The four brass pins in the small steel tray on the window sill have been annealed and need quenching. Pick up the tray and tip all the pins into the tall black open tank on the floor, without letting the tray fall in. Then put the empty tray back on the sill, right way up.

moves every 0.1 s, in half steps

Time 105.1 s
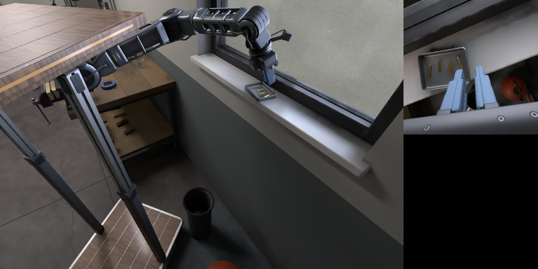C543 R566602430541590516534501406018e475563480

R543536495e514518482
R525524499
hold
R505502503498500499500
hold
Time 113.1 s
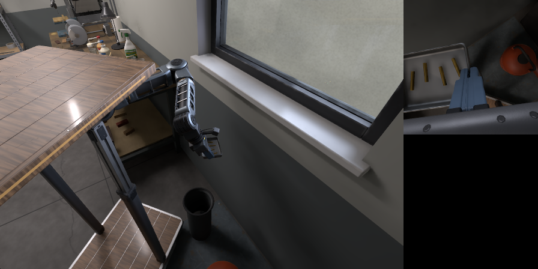C543 R509679406544590505512500401002e473618491

hold
hold
hold
R502522501496500500500
R504544502492498498500
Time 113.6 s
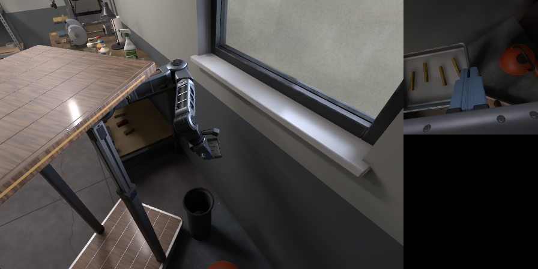C543 R509682406544590503513497401002e472619492

R504570502481498497500
R504588502473498495500
R501602503467496494500
R496606503462496494500
R494606504461496493500
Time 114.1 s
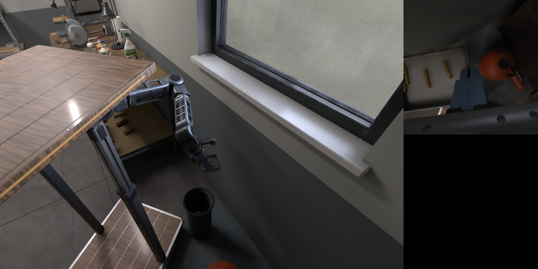C543 R508707406548585479515469406002e463644503

R490602502462496494500
R487600500462494494500
R482598500463494492500
R478594500463494492500
R477590502463494492500
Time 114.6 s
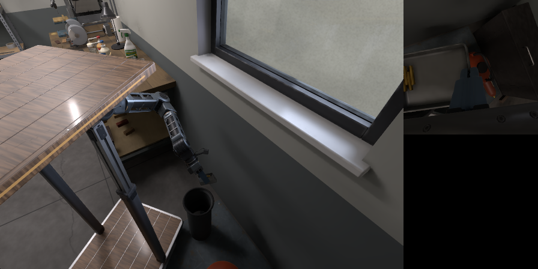C543 R503732405555570454516438423002e436676512

R476588503463494492500
R475584505463494492500
R473582509463494492500
R474576511464494491500
R475570514464494491500
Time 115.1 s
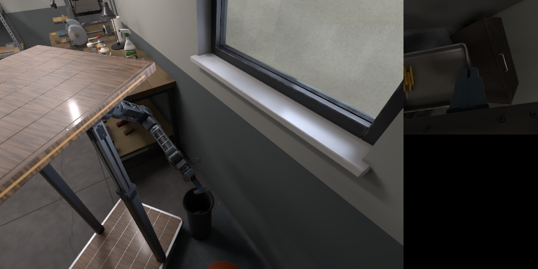C543 R496753407563546437513414450002e406697509

R477566515464494491500
R478562520463492490500
R481556524463492488500
R484546530465494489500
R488534532465494489500
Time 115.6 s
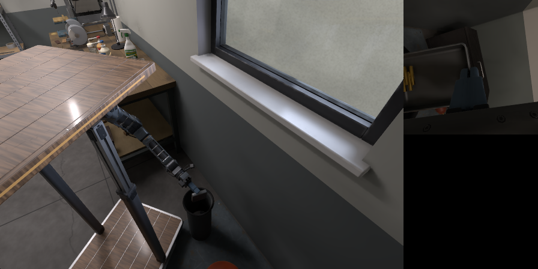C543 R491767413570517431506402482002e390708499

R488520537463494488500
R488508537464494486500
R490504537464494486500
R489502535464496486500
R487504534464496486500e512522468
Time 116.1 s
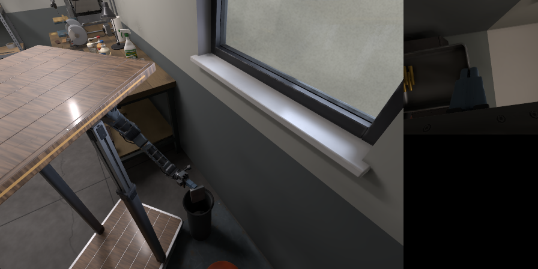C543 R487769422573485434494401516002e388714490

R489506535465496484500
R490508533467496485500
R490508529471496487500
R494508521476496490500
R496506512485498494500
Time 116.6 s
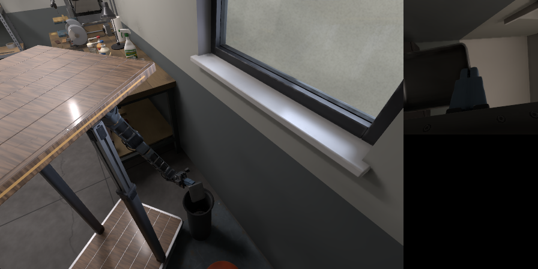C543 R484771429572460443482410541002e393720478

R497504505492500498500
R501502503496500498500
hold
hold
hold
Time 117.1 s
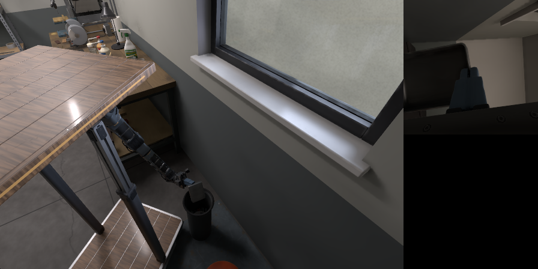C543 R484771430572458444481411542002e394721476

hold
hold
R500502500
hold
hold
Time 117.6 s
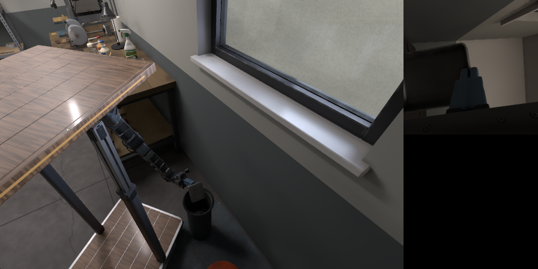C543 R484771430572458444481411542002e394721476

hold
R505480498504500502500
R507456495509500505500
R509432491514500507500
R514416487518500509500e448452584
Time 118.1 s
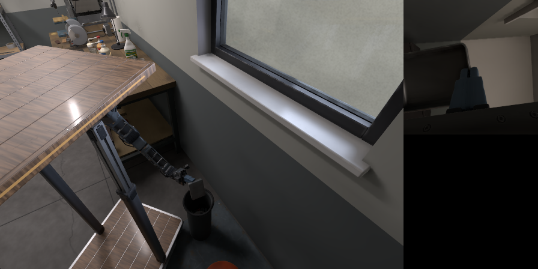C543 R485760428574466442485408535002e387717486

R518406482522502509500
R522402480524502510500
R527400478524500510500
R532404476522500509500
R538404474524500510500
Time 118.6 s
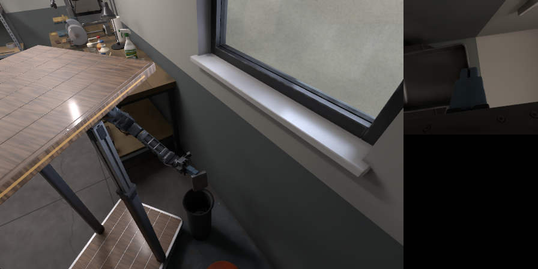C543 R492733422576487436494401514002e379705502

R539408473524500510500
R541410472524500510500
R545412469523500512500
R548412468525500513500
R550414469526498511500
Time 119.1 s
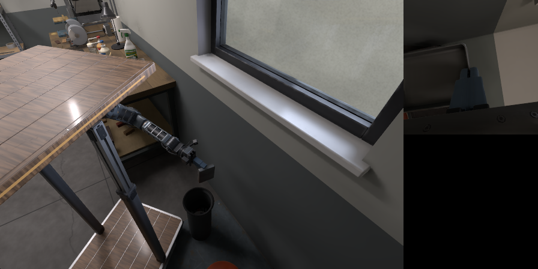C543 R503708414576510436505401490002e388699509

R550414467526498511500e587488506
R550418467526498511500e602480503
R553416467528500512500e623464502
R552416468528498512500e636444502
R552416468528498512500e644422500
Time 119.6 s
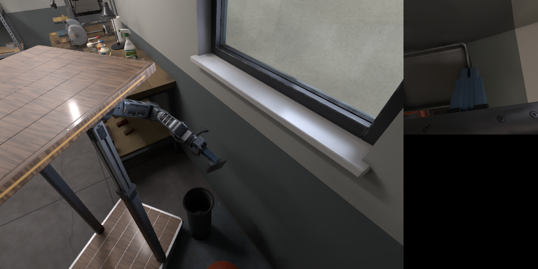C543 R516686405574535442516408465002e420690510

R552414468528498512500e645400493
R552416468527498514500
R552414468527498514500
R552414468528500512500
R552416468528500512500
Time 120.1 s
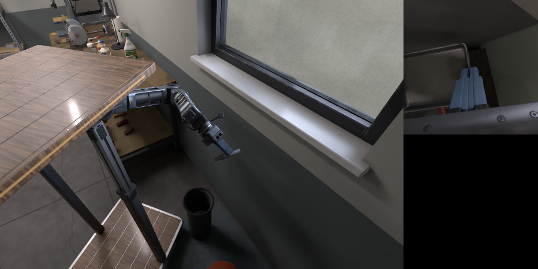C543 R530663397569557455527423442002e457657505

R552414468528500512500
R551416470528498512500
R551416470529498513500
R553414471529500513500
R552414473528500512500
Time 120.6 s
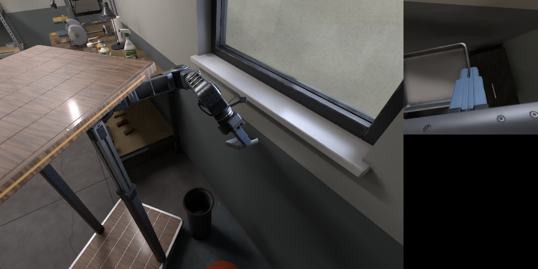C543 R544640388561575474535445424002e476622486

R552414473529500513500
R553412476529498513500
R554414483528498512500
R555416501527500514500
R557422525528500515500e496426412
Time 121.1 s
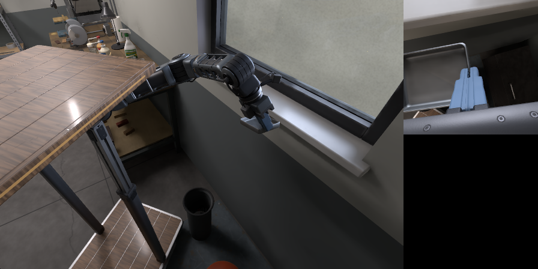C543 R558616385550587496541472413002e482598459

R549448561528498512500e490444450
R539478594529498510500e490470488
R529506614526498511500e493488519
R522518615523500512500e492494534
R520518614516500508500e488498550
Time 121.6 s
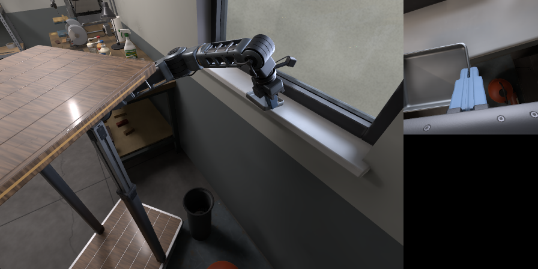C543 R566613411540590517543498410002e480591455

R519514608
R517512599
R514514586
R512520565
R510524546
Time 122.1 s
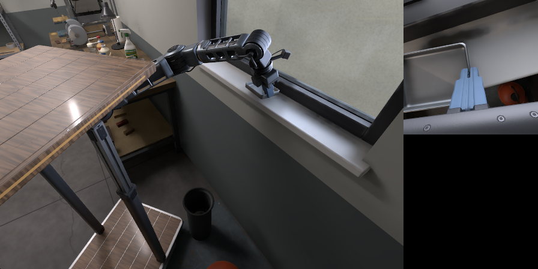C543 R568617433540590518543499410002e477594469

R508524524503500499500
R504524513e493500519
R504522506e495502513
R503518504e499508511
R504514502499500502500e499504506
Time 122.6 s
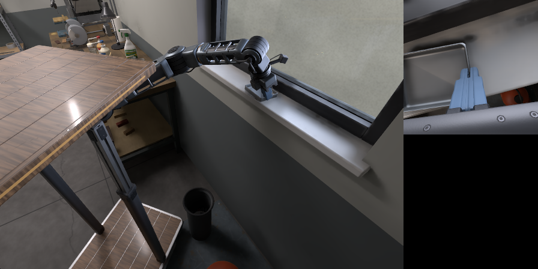C543 R569622436540590519543500410002e477596473

R504506500
hold
hold
R504502502500500500500
hold
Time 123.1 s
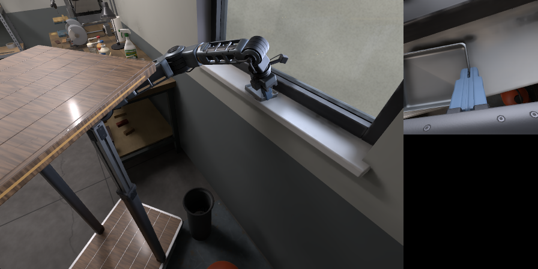C543 R569622436540590519543500410002e476596473

hold
hold
R504502500500500500513
hold
hold
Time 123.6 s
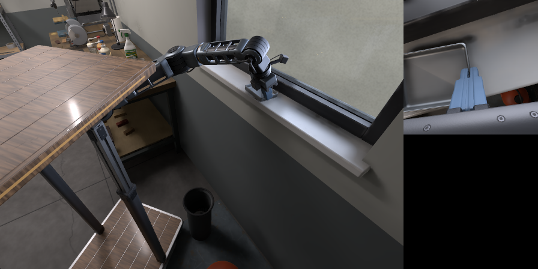C543 R569622435540590519543500410005e477596473

hold
hold
hold
R502502501500500500540
R502494501499500502540
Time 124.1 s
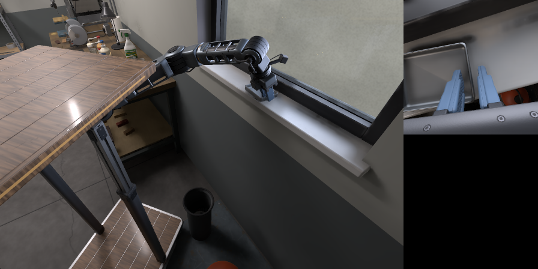C543 R569621435540590519543500410028e476596473

R502482501499500502540
R496462495499500502540
R487446491500500500540
R466446478500500500540
R442458464500500500534
